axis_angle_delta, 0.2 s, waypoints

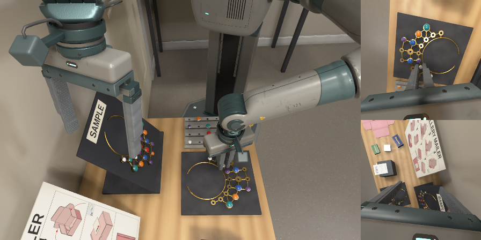R 808 -31 352, 25 0 -97, 0 -100 0, 128. L 602 166 18, 0 0 -100, 67 -74 0, 12. Base. Camera 961 211 697, -55 -28 -79, -40 91 -5

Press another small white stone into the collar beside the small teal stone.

right position: 0.0 0.0 0.0
left position: 0.0 0.0 -0.1; rotation: -0.07 0.92 0.38 0.1; gripper: 2.6
base: 0.0 0.0 0.0
